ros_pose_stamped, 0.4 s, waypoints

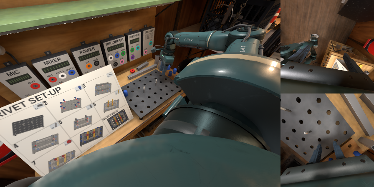R 361 -597 110, 6 9 -99, 77 -64 -1, 37. L 272 309 213, 1 -1 -100, 100 -7 1, 110. Base. Head -49 48. Camera 81 -59 548, 44 -50 -74, -75 -66 0
right_pose: {position: {x: 0.3609, y: -0.5971, z: 0.1099}, orientation: {x: -0.905, y: -0.423, z: -0.044, w: 0.028}}
right_gripper: {position: 0.0370}
left_pose: {position: {x: 0.2724, y: 0.3092, z: 0.2129}, orientation: {x: 0.731, y: 0.682, z: 0.002, w: 0.006}}
left_gripper: {position: 0.1100}
base: {forward: 0.0000, left: 0.0000, turn_left: 0.000}
head: {pan: -0.850, tilt: 0.840}

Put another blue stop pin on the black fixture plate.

right_pose: {position: {x: 0.3400, y: -0.6880, z: 0.0846}, orientation: {x: -0.908, y: -0.420, z: 0.001, w: -0.001}}
left_pose: {position: {x: 0.2726, y: 0.3091, z: 0.2128}, orientation: {x: 0.731, y: 0.682, z: 0.002, w: 0.006}}
base: {forward: -0.0002, left: 0.0000, turn_left: 0.000}
